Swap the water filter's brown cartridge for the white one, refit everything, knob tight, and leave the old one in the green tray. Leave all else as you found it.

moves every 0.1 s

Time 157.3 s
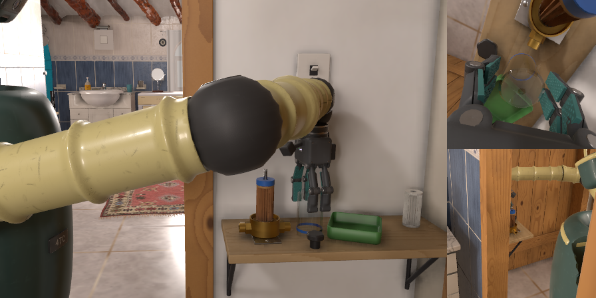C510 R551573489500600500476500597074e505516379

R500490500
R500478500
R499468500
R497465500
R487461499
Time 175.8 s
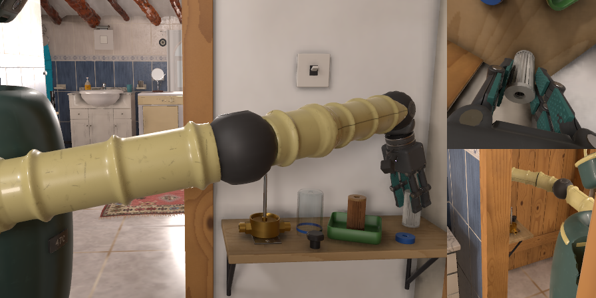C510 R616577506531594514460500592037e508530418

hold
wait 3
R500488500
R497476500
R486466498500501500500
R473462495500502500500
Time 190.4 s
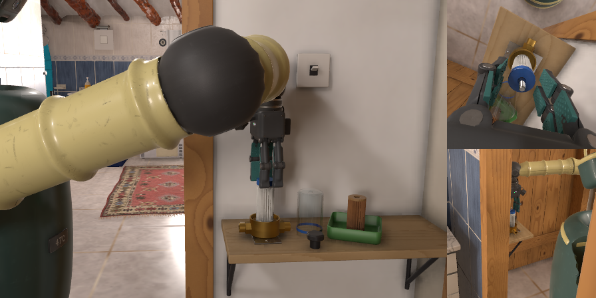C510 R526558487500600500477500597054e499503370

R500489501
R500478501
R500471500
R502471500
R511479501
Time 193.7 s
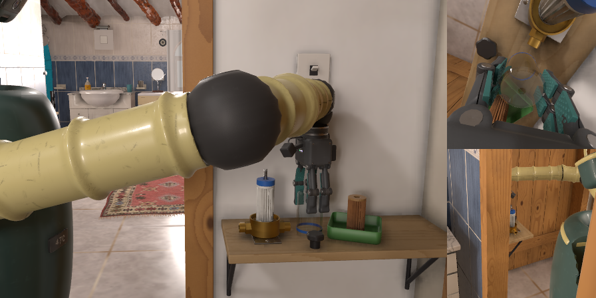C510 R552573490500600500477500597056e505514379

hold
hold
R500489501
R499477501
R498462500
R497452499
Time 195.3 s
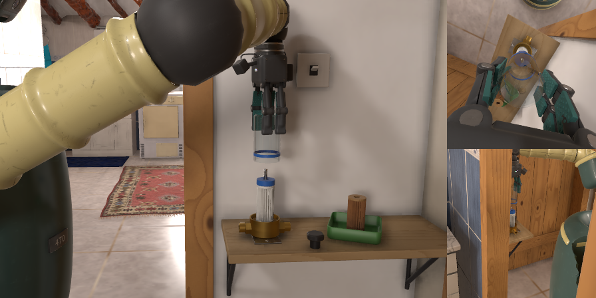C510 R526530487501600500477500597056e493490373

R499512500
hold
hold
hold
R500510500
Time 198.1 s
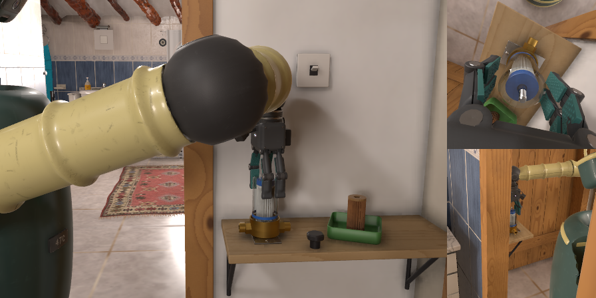C510 R526565487500600500477500597074e500505370

hold
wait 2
R500492500
R500482501
R499473501
R499468500
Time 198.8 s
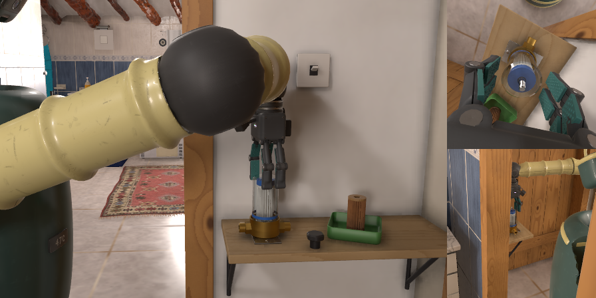C510 R526558487500600500477500597074e499502371

R501465499500498500500
R504465498500497500500
R514469491500494501500
R525476484500490500475
R534493477500488500500
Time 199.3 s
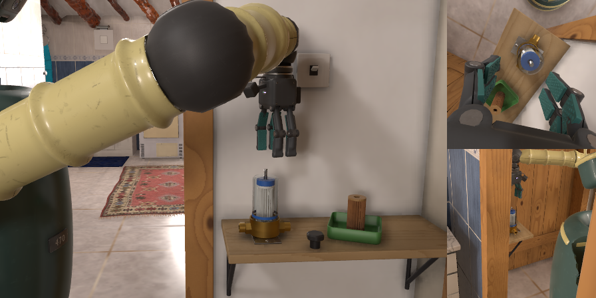C510 R532540484500600500467500594070e496497370

R537510475500488500500
R534527478500487500500
R527538483499487500500
R519545488499488499500
R513548492500488499500
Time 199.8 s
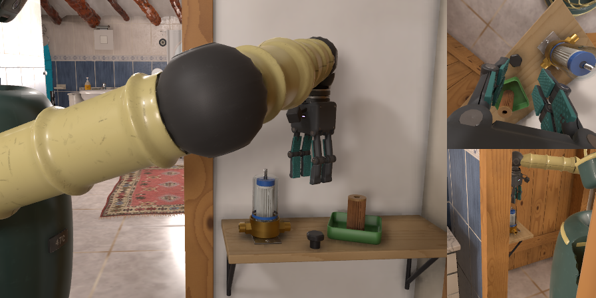C510 R548555473500600500446500584049e500509364

R508548494500488499500
R505545497500488500500
R502536499500491500500
R500524500500495500500
R499511500500497499500
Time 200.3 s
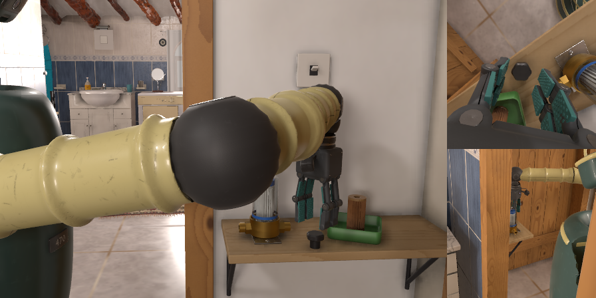C510 R551576471500600500432500573049e502521362

hold
R500499500500500500500
hold
R500500500500502500500
R500499501500511500500
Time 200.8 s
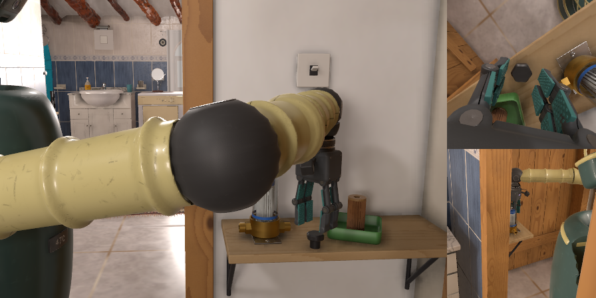C510 R551577471500600500432500573049e502521362

R501500501500519500500
R500510501500518500500
R500520501500513500500
R500523501500507500500
R500519500500502500460e503514499
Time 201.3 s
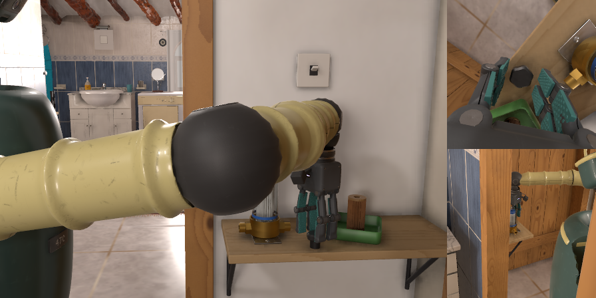C510 R551584472500600500453500588049e503523362

R499511500500500500460e502510499
R500504500500500500460
R500500500500500500490
R500500500500500500490
R500500500500500500490
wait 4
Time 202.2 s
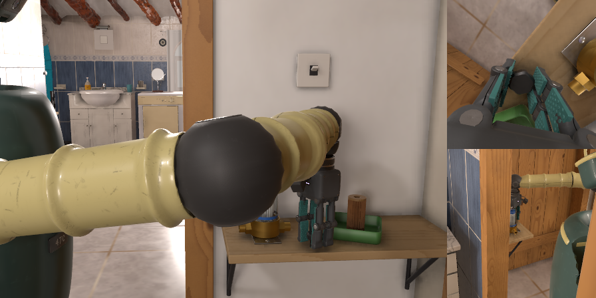C510 R551587472500600500453500588032e503525362

R500490500
R500478500
R499464501500499500500
R497455502500498500500
R495451503500497500500
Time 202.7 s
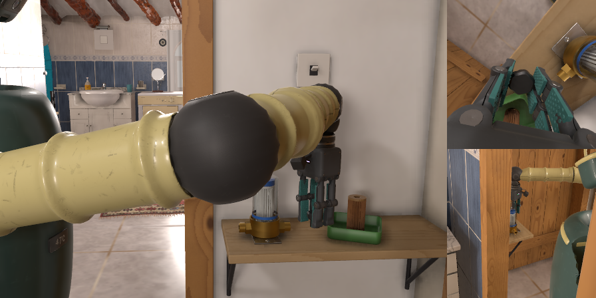C510 R551575472500600500452500588032e502518362

R492450505500497500500
R487451508500497500500
R482453512500497500500
R476458516
R470465519499498500500
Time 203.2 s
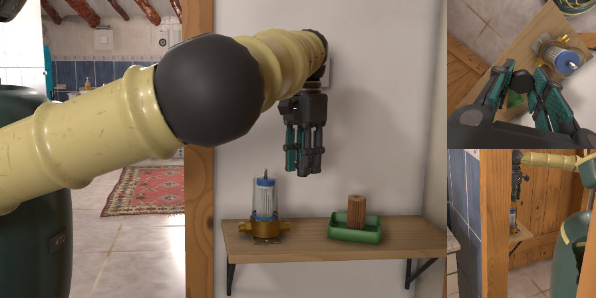C510 R542547477500600500448500585032e498504366

R465477522499497500500
R462488524500496501500
R470503519500495501500
R482514511501492501500
R493518505501485501500
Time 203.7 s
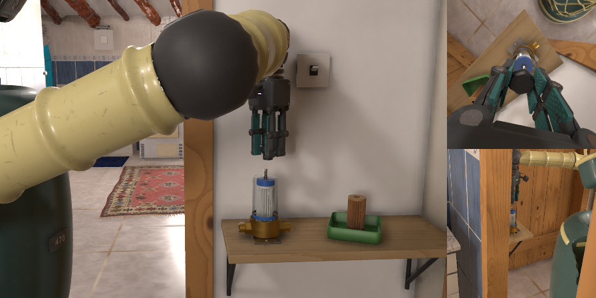C510 R526543487500600500440500580032e498500371

R499516501500480500500
R500513500500481500500
R499509500500484500500
R500505500500491500500
hold
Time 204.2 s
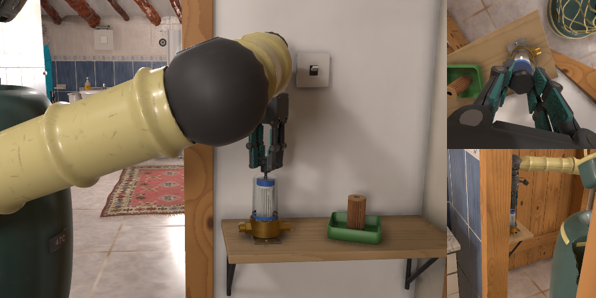C510 R525549487500600500419500558032e500506371

hold
hold
R500503500
R500507500
hold
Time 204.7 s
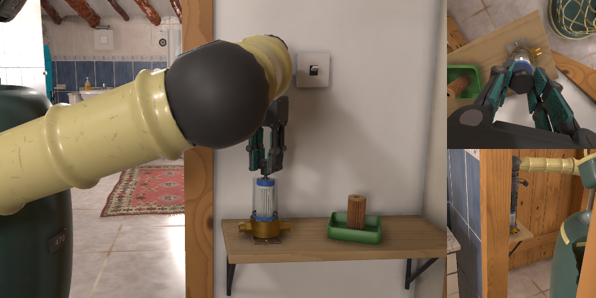C510 R525551487500600500419500558032e501507371

R500503500
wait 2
R500503500500522500500e499498499
R500503500500544500500
R500503500500551500500
R500503500500552500500
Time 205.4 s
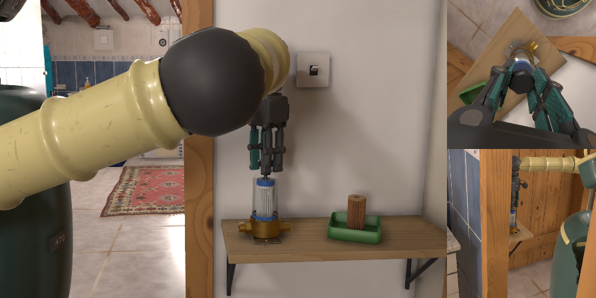C510 R525551487500600500458500591032e499502371

R500503500500553499500
R500503500500555499500
R500503500500555500500
R499503500500555500500
R499503501499555499500
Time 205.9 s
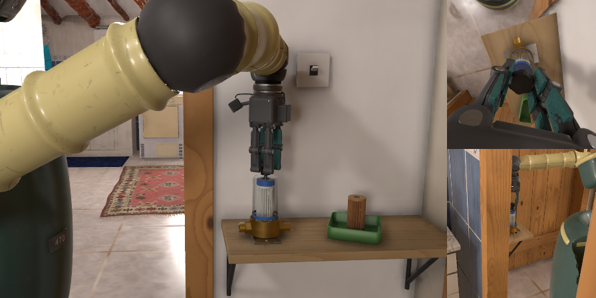C510 R525551487500600500555500584032e493490372

R499503501499555500500
R499503501500555500500
R499503501500555500500
R499503501499555500500
R499503501499555500500
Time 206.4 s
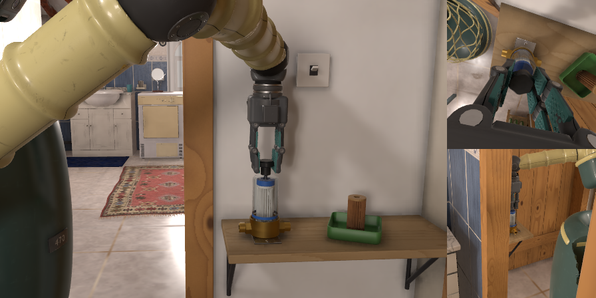C510 R525551487500600500600500497032e486476375

R499503501499556499500e480470514
R499503500499555500500
R499503500499555500500e477470519
R499503500499555500500
R499503500499555500500
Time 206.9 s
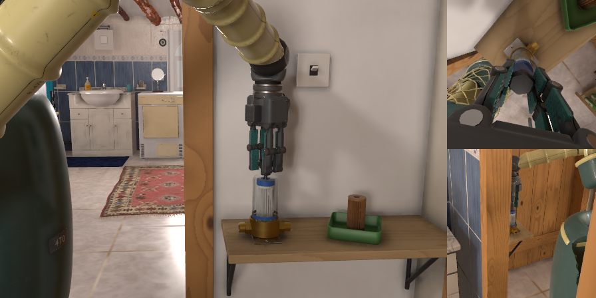C510 R525551487500600501548501412032e474461383

R499503500499556500500
R499503500499555500500
R499503500499554500500e473474531
R499502500499537500500
R499502500499515500500
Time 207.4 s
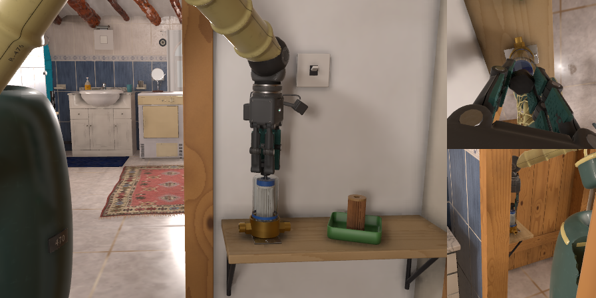C510 R525550487500600501459501409032e461448395

hold
hold
R500500500500500500500
hold
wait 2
R499501500500500500515e503503498
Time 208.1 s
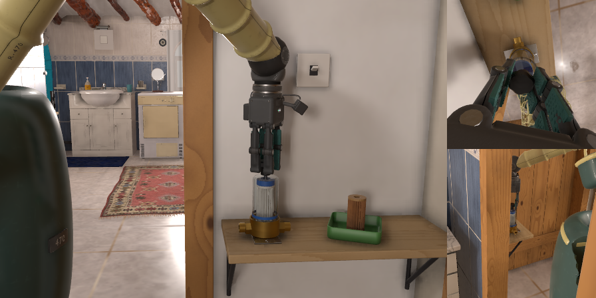C510 R525550487500600501457501410032e461448396

R499502500499499500514e507506495
R499502500499498500500e509508493
R500501500500494500500e511509490
R500500500500475501500
R500500500500455501500
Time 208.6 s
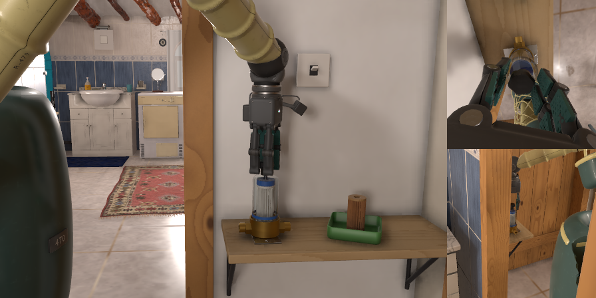C510 R525551487500600500473500404046e467453390

R501500500500447500500
R500500500500446500500
R499500501500445500500
R500501501500446501500e521527484
R501500500500450501500
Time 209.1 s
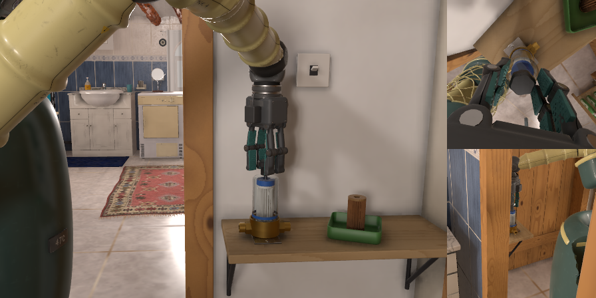C510 R525551487500600500568500427046e480468379

R500500500500452500500e514521490
R500500500500452500500e511516493
R500500501500448501500
R500500501500446501500
R501501500500446500500
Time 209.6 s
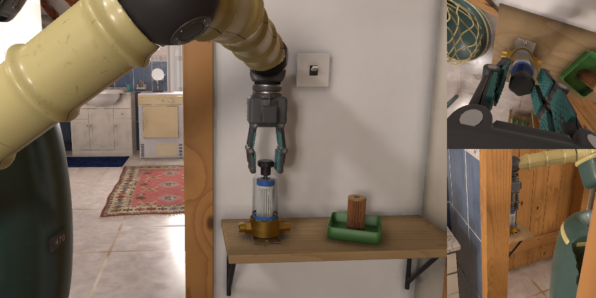C510 R525551487500600500599500514046e488480374

R500500500500446500500
R499500501500445500500
R500501501500445501500
R500501500500447501500
R500500500500448500500
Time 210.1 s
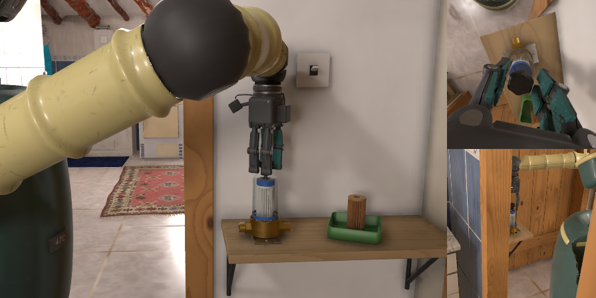C510 R525551487500600500539500592046e496495371

R500500500500449500500
R500500500500448500500
R500501501500447500500
R500500501500456500460
R500500501499477500460
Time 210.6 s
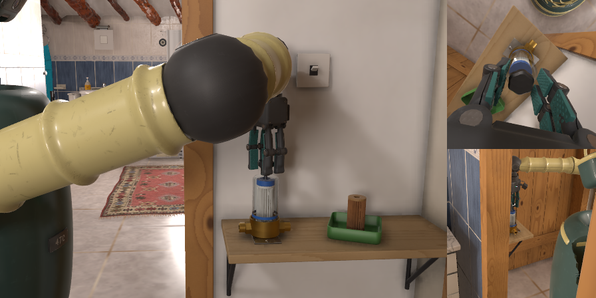C510 R525551488500600501454499589046e500506371

R500500500499494500460
R499501501500502500500
R499501501500512500500
R499501501500531500500
R499501501500546500500
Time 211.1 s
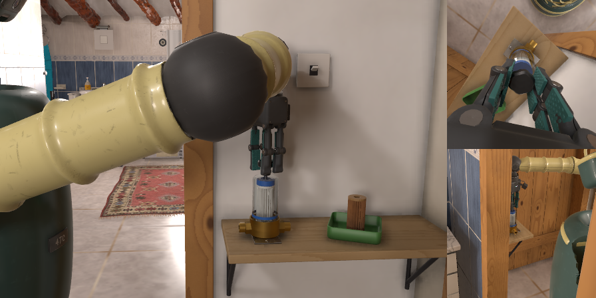C510 R526551487500600500463500593032e499504371

R499501501500552500500
R499501501500553500500
R499501501499553500500
R499501501499554500500
R499501501499555500500
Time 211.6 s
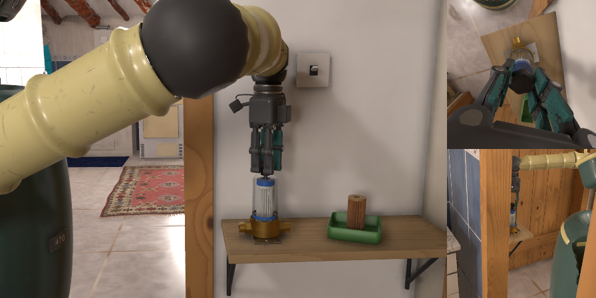C510 R526551487500600500557500582032e494492371

R499501502499555500500
R499501502499555500500
R499501502499556500500
R499501502500555500500
R499501502500556500500
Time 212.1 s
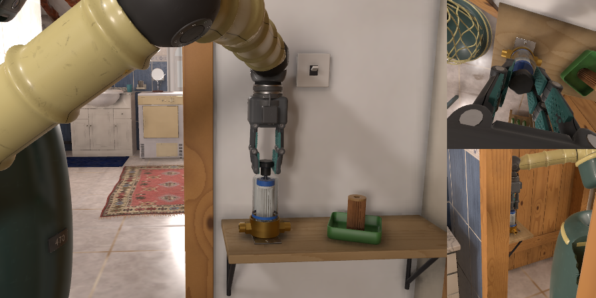C510 R525551487500600500600500504032e486478375

R499501502499556500500
R499502502499555500500e479469517
R500502501499556499500
R500502501499556499500
R500502501499556499500
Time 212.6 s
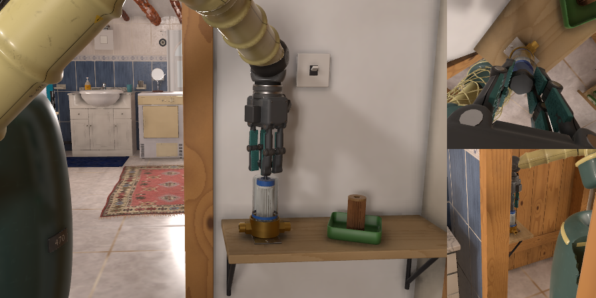C510 R525551487499600500545501411032e476462382

R500502501499556499500
R500502500499555499500e473472527
R500502500499552500500
R500502500499533500500
hold
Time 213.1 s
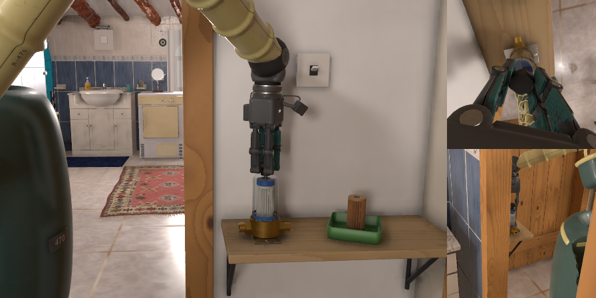C510 R525551487500600501458501409032e464450393

R500502499499502500500
hold
R500500500500500500500
hold
hold
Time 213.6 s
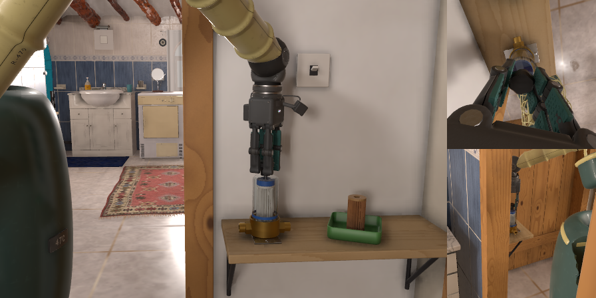C510 R525551487500600501456501410032e463450394

hold
R500501500500499500515e503503497
R500502499499499500514e507506495
R500502499499498500500e509508493
R500502499499493500500e511510490
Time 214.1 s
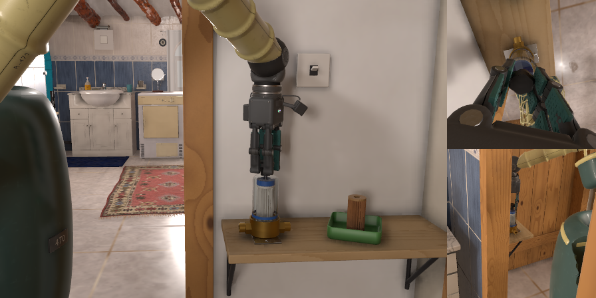C510 R525551487500600501459501409032e466452391

R500502499499475500500
R500502500500456500500
R500500500500447501500
R500499500500445501500
R500500501500445500500
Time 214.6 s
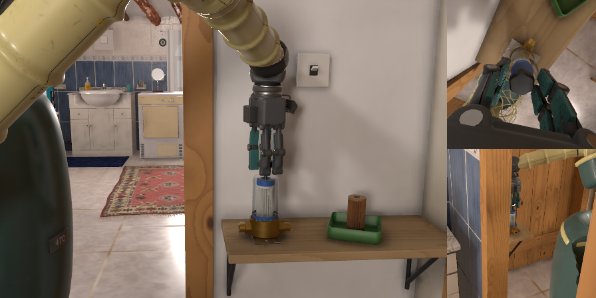C510 R525551487500600500543500410046e477465381

R500500501500446500500
R500500500500450500500e516523490
R501500500500453500500e510514494
R500500500500452500500
R499500501500448501500
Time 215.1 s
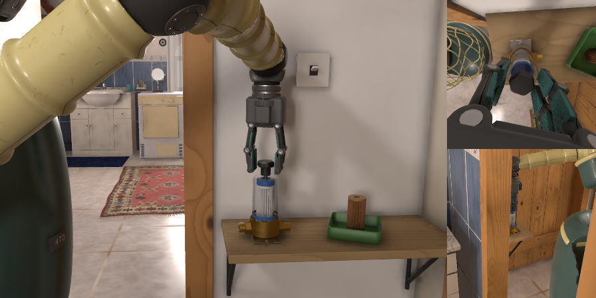C510 R525551487500600500599500483046e486476375

R500501500500446501500
R501501500500445500500
R500500501500445500500
R500500501500445500500
R500500501500446500500
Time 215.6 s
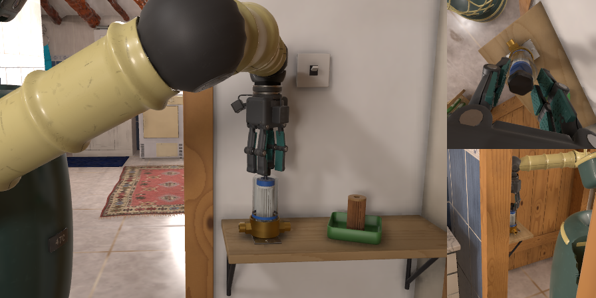C510 R525551487500600500564500577046e494491372

R500500500499447500500
R500500500499449500500
R500501501500448501500
R500500501500447501500
R500500500500448500500
